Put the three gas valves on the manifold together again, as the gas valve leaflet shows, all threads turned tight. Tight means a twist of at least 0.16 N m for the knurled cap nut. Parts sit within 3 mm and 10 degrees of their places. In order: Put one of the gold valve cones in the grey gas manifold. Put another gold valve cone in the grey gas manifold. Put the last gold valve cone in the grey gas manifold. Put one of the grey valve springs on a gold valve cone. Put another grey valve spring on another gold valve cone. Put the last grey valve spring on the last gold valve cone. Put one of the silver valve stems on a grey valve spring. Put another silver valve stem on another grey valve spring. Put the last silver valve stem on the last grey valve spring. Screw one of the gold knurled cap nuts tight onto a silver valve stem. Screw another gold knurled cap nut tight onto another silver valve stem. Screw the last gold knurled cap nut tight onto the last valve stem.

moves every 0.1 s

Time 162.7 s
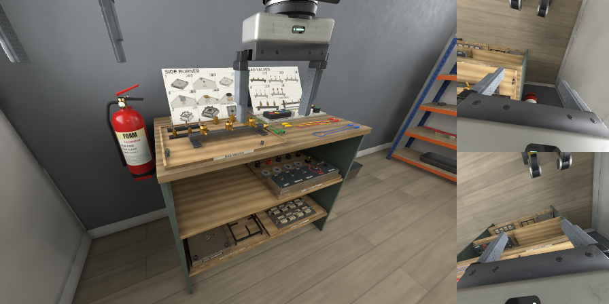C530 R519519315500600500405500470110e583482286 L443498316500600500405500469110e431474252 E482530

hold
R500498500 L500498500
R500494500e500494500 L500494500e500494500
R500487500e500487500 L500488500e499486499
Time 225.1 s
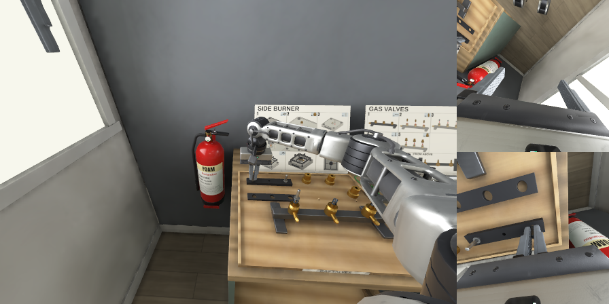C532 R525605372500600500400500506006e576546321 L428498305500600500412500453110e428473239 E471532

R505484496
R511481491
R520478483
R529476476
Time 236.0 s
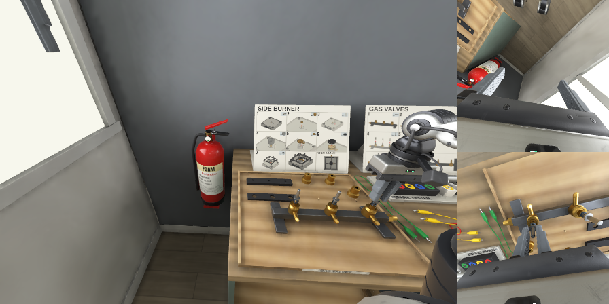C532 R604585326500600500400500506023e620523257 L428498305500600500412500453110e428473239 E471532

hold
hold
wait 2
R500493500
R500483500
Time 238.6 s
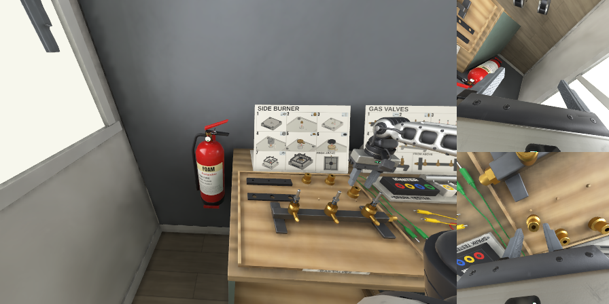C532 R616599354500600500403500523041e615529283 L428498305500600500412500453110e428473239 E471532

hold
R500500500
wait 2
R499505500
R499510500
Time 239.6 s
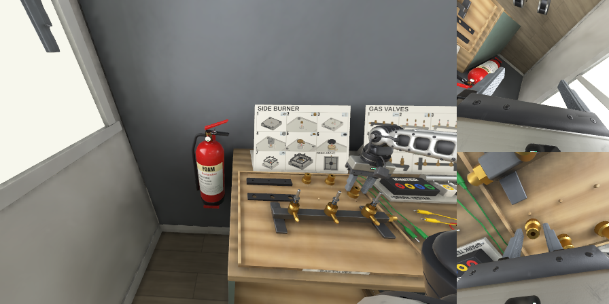C532 R615605354500600500403500523041e614530285 L428498305500600500412500453110e428473239 E471532

R500503500
hold
hold
R501500500500501500478
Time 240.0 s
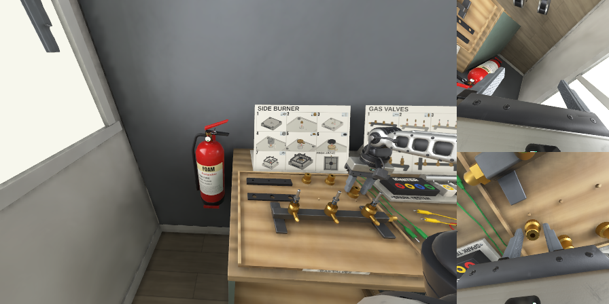C532 R615606354500600500403500523041e614530285 L428498305500600500412500453110e428473239 E471532

hold
hold
hold
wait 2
R500494500
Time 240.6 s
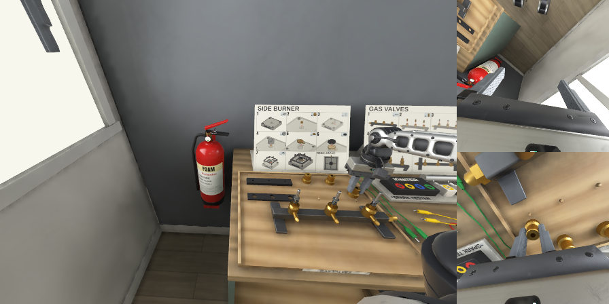C532 R615606354500600500403500524024e614530285 L428498305500600500412500453110e428473239 E471532

R499487499
R498477495500502500500
R496468489500503500500e507496484
R493461483500503500500e508494477
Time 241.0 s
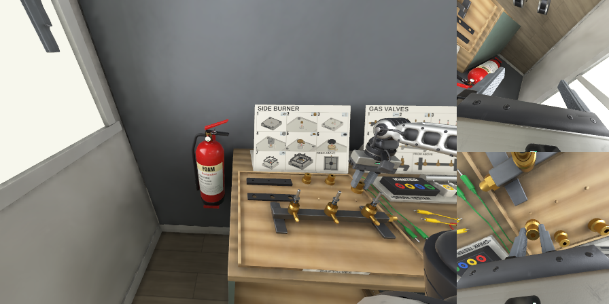C532 R614597351500600500403500526024e616528280 L428498305500600500412500453110e428473239 E471532

R491459478500502500500
R490460473499502500500
R488462470499503500500
R487466469
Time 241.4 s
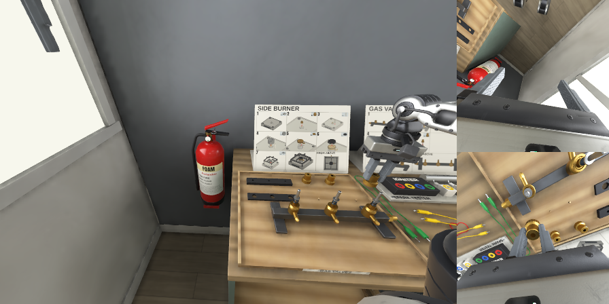C532 R610579340501600500405501530024e619524269 L428498305500600500412500453110e428473239 E471532

R487470469500502501500
R489480472500503501500
R491490478499503500500
R494500486499502500500
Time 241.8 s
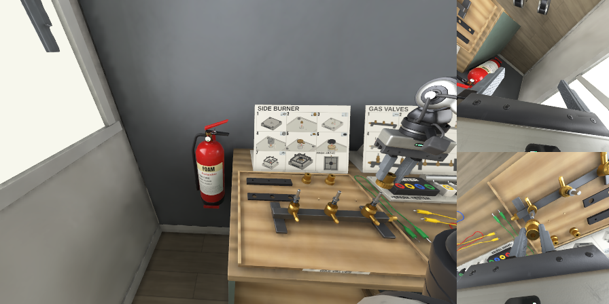C532 R605570329500600500406500533024e620520258 L428498305500600500412500453110e428473240 E471532

R497507493500502501500
R499506497
hold
R499500500
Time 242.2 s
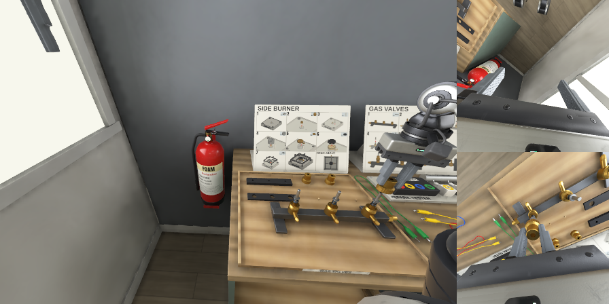C532 R604572326500600500406500535024e620520256 L428498305500600500412500453110e428473239 E471532

hold
hold
hold
hold
R500506501
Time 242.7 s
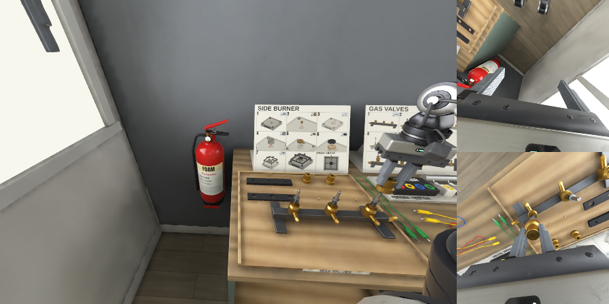C532 R604572326500600500406500535024e620520256 L428498305500600500412500453110e428473239 E471532

R500513501
R500517500e501504499
R500519499
R500520500
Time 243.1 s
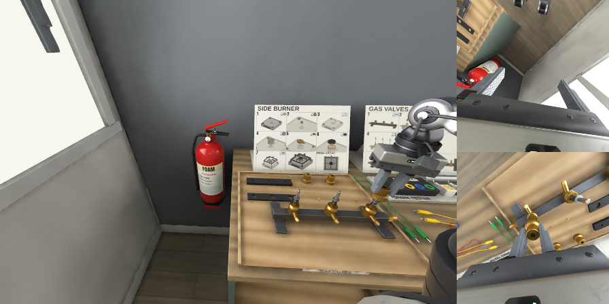C532 R604580326500600500406500535024e620521256 L428498305500600500412500453110e428473239 E471532

R500520500
R500518500
R500516500
R500511500
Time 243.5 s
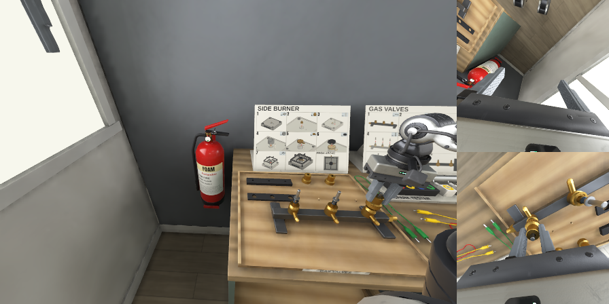C532 R604588326500600500406500535024e620521257 L428498305500600500412500453110e428473239 E471532

R500507500
R500503500
hold
hold
R500501500500522500490
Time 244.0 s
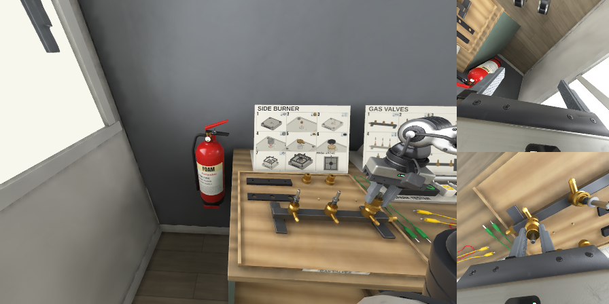C532 R604589326500600500406500535024e620522257 L428498305500600500412500453110e428473239 E471532

R500501500500545500500e500500500
R500501500500552500500
R500501500500552500500
R500501500500552500500e500500500
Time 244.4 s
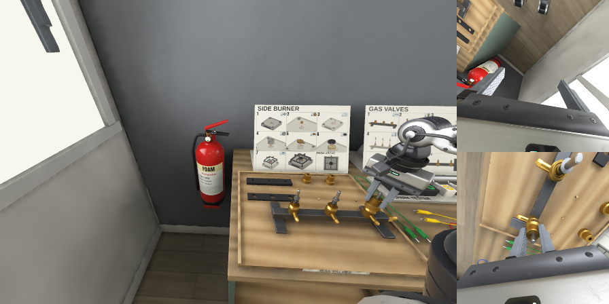C532 R604589326500600500453500589024e620520257 L428498305500600500412500453110e428473239 E471532

R500501500500552500500
R500501500500552500500
R500501500500553500500
R500501500500553500500e500499500
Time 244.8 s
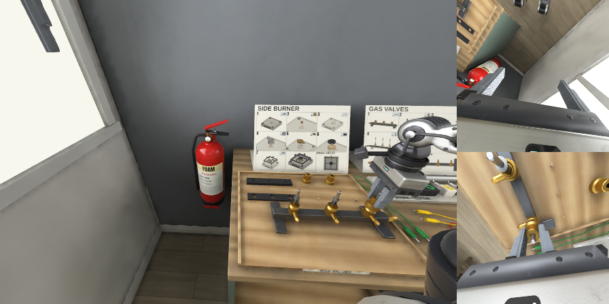C532 R604589326500600500531500595024e620519258 L428498305500600500412500453110e428473239 E471532

R500501500500552500500
R500501500500552500500
R500501500500552500500
R500501500500552501500e499498501
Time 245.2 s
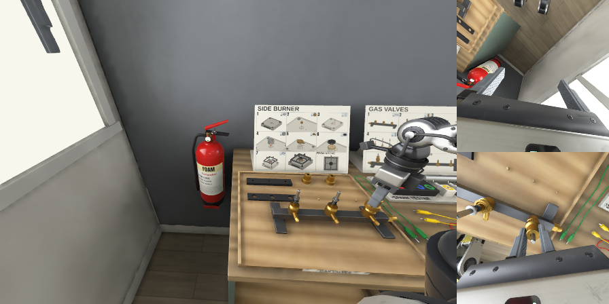C532 R604589326500600500590500545024e619518258 L428498305500600500412500453110e428473239 E471532

R499501500500553501500
R499501500500553500500
R499501500500552500500e500497499
R499501500500552500500
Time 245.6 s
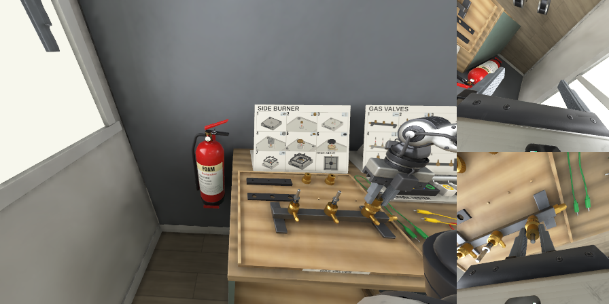C532 R604589326500600500594500467024e619517258 L428498305500600500412500453110e428473239 E471532

R499501500500552500500
R499501500500552500500
R499501500500552500500e499497501
R499501500500552501500
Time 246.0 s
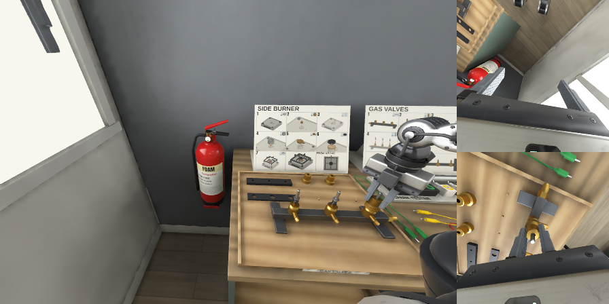C532 R604589326500600500542500409024e619515258 L427498305500600500412500452110e428473239 E471532

R499501500500552501500
R499501500500552500500e499497501
R499501500500552500500
R499501500500552500500
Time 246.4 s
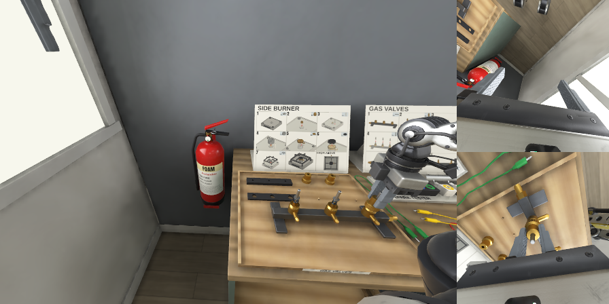C532 R604589326500600500465500406024e618513259 L428497305500600500412500453110e428473240 E471532

R499501500500550500500e499496501
R499501500500539500500
R499501500500525500511
R499501500500512500500
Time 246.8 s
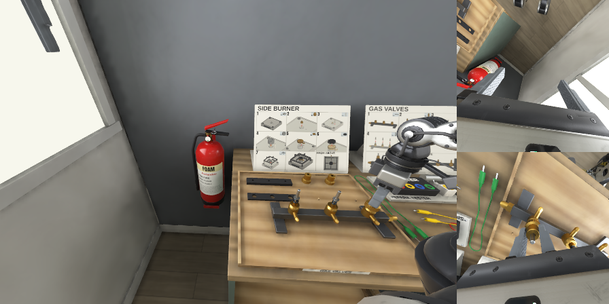C532 R604589326501600500419500441024e617511260 L428497305500600500412500453110e428473240 E471532

hold
hold
hold
hold
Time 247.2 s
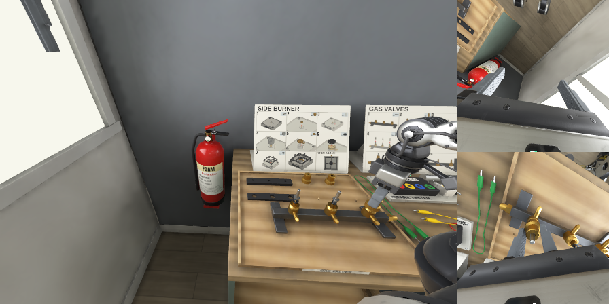C532 R604589326500600500417500444035e617511260 L428497305500600500412500453110e428473240 E471532

R500500500501496500500
R501500500500478500500
R501500500500459500500e502506498
R500500500500450500500
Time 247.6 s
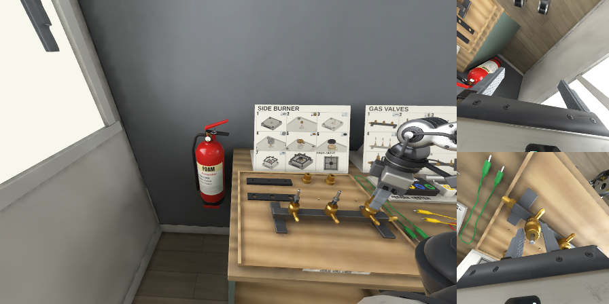C532 R604589326500600500439500420035e618512259 L427497305500600500412500453110e428473239 E471532

R500500500500449500500
R500500500500448500500e502506498
R500500501500448500500
R500500501500448500500
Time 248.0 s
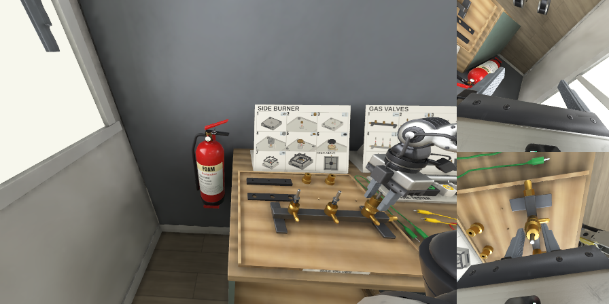C532 R604589326500600500514500401035e618514259 L428497305500600500412500453110e428473240 E471532

R500500500500449500500
R500500499500449500500e502506497
R500500499500448500500
R500500501500448500500
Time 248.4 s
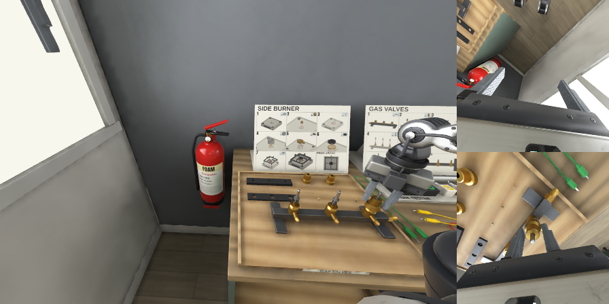C532 R604590326500600500574500432035e619516258 L428498305500600500412500453110e428473239 E471532

R500500501500449500500
R500500500500449500500e501505499
R500500500500448500500
R500500500500448500500
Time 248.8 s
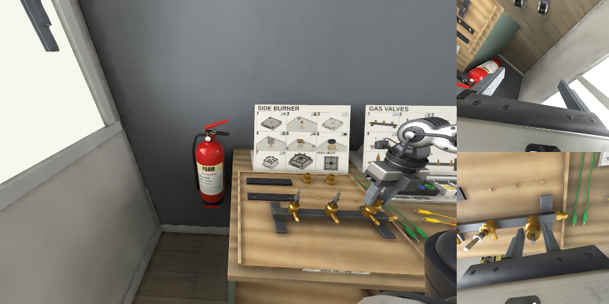C532 R604589326500600500599500514035e619517258 L427497305500600500412500453110e428473240 E471532

R500500500500448500500e501504499
R500500500500448500500
R500500500500449500500
R500500500500449500500e501504499
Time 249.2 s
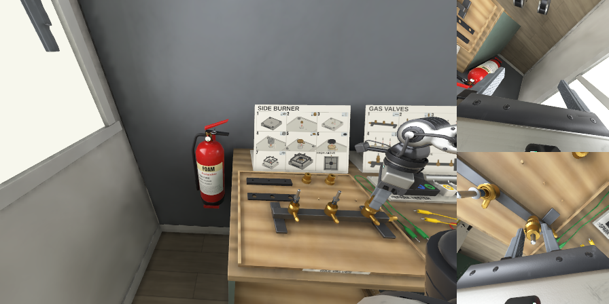C532 R604589326500600500560500580035e619519258 L428497305500600500412500453110e428473240 E471532

R500500500500448500500
R500500500500448500500
R500500500500449500500e501504499
R500500500500449500500
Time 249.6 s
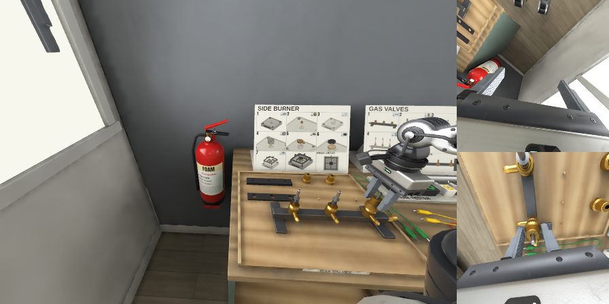C532 R604590326500600500485500599035e620521257 L428498305500600500412500453110e428473239 E471532

R500500500500448500500
R500500500500448500500e500503501
R500500500500451500500
R500500500500462500500
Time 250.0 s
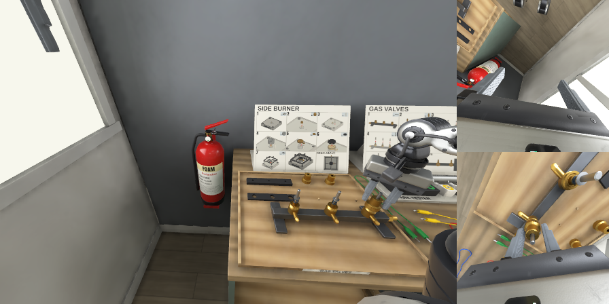C532 R604589326500600500420500560035e620521257 L427498305500600500412500453110e428473239 E471532

R500500499500475500500
R500500499500488500500
R500500500
hold
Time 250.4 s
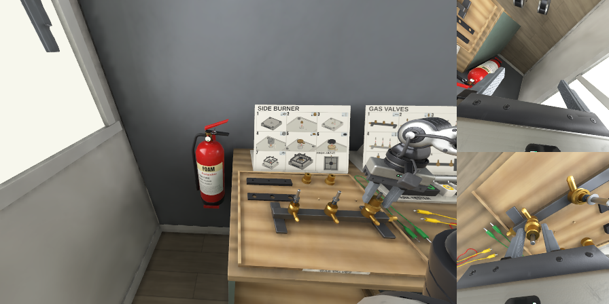C532 R604589326500600500408500540035e620521257 L428498305500600500412500453110e428473239 E471532

R500500500499500500481
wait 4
R500500500500500500492
hold
hold
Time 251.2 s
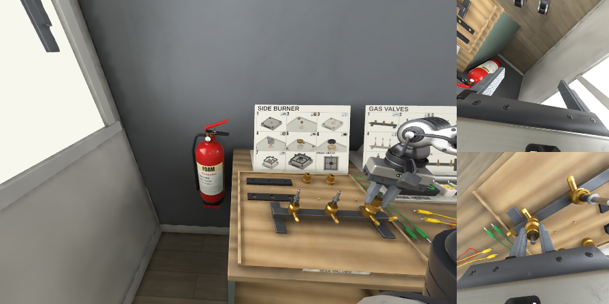C532 R604589326500600499408500540024e620521257 L428498305500600500412500453110e428473239 E471532

R500500500500522500500e500501500
R500500500500544500500
R500500500500551500500e500500500
R500500500500552500500
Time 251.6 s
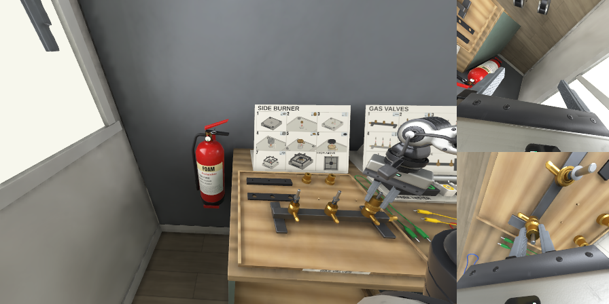C532 R604589326500600500441500580024e620521257 L428497305500600500412500453110e428473240 E471532

R500500500500552500500
R500500500500552500500e500499499
R500500500500552500500
R500500500500551500500
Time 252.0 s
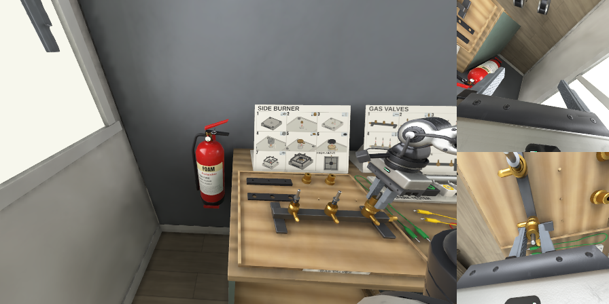C532 R604589326500600500516500599024e620520257 L428498305500600500412500453110e428473239 E471532

R500500500500551500500
R500500500500552500500e500499499
R500500500500552500500
R500500500500552500500
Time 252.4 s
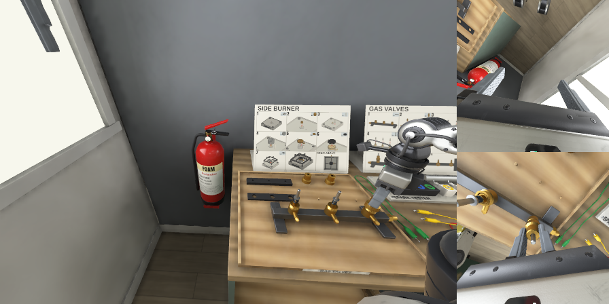C532 R604590326500600500581500559024e620519258 L428498305500600500412500453110e428473239 E471532

R500500500500552500500
R500500500500552500500e500499499
R500500499500551500500
R499500499500551500500
